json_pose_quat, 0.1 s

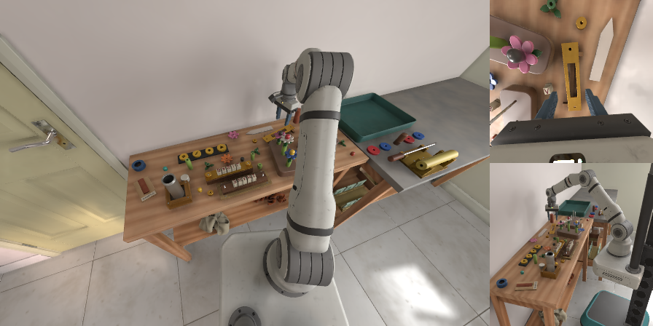R 682 -96 106, 0 0 -100, 86 51 0, 54. Base. Camera -1 145 647, 61 -4 -79, -7 -100 0
{"arm": {"position": [0.682, -0.096, 0.106], "rotation": [0.002, -0.495, -0.869, 0.000], "gripper": 0.054}, "base": [0.000, 0.000, 0.000]}

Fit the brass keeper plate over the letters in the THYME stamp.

{"arm": {"position": [0.689, -0.101, 0.069], "rotation": [-0.002, -0.495, -0.869, -0.001]}}
